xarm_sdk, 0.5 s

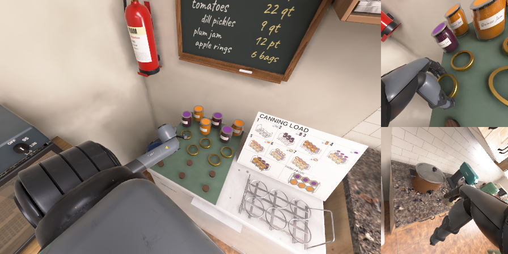R 429 -499 443, 2 -1 -100, 82 -57 2, 96, tips 17 -13 122, 29 106 123, 6 107 125, -18 107 121. L 444 469 30, -1 1 -100, -74 -67 1, 66, tips 17 -7 123, 27 -89 124, 6 -89 125, -13 -40 61. Base. Camera 110 51 741, 51 43 -75, 65 -76 0
right.set_servo_cartesian([429.3, -499.4, 442.8, 178.7, 0.0, 54.9])
right.set_gripper_position(850)
right.move_thumb(16.8, -12.7, 121.9)
right.move_index(29.1, 106.0, 123.5)
right.move_middle(5.6, 107.0, 124.6)
right.move_ring(-18.0, 106.8, 121.1)
left.set_servo_cartesian([444.3, 468.7, 29.6, 179.7, 0.7, -47.6])
left.set_gripper_position(581)
left.move_thumb(17.0, -7.1, 123.5)
left.move_index(27.4, -89.0, 124.4)
left.move_middle(5.6, -89.5, 124.6)
left.move_ring(-13.3, -40.5, 60.7)
base.move(0.0, 0.0, 0.0)

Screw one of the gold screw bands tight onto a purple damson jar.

right.set_servo_cartesian([429.3, -499.5, 442.7, 178.7, 0.0, 54.9])
left.set_servo_cartesian([499.1, 480.0, 102.1, 180.0, 0.9, -21.5])
left.set_gripper_position(453)
left.move_thumb(18.0, -22.9, 122.4)
left.move_index(26.5, -81.5, 124.5)
left.move_middle(5.6, -80.7, 123.7)
left.move_ring(-13.4, -42.3, 56.3)
